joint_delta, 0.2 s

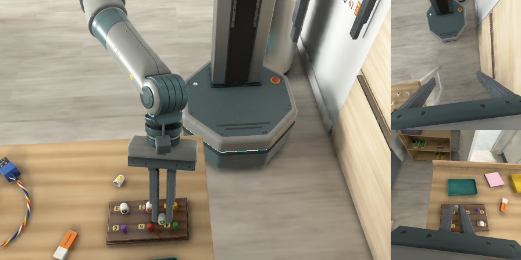R joints 88 34 -92 63 68 -62 -136, 894 -334 72, 53 -8 -85, -15 -99 0, 17. L joints 97 20 -71 100 101 -110 83, 556 52 249, 0 0 -100, 0 100 0, 128. Torso joints 633. Camera 1224 -287 797, -60 4 -80, 6 100 0

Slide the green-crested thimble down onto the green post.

R492481498506483498530483
